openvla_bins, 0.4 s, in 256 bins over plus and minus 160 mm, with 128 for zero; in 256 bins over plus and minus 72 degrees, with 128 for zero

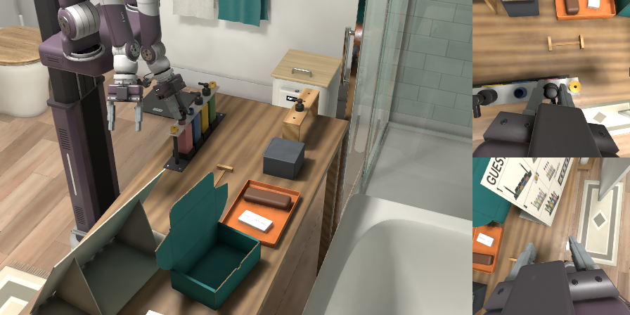R -327 -90 1863, -3 100 7, -100 -3 6, 69. L -181 -146 2105, 39 88 29, -62 48 -63, 30. Base. Camera 2145, 0 -80 -60

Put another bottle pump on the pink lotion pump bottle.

128 128 128 128 128 128 186 128 135 133 128 128 128 44 128 128 128
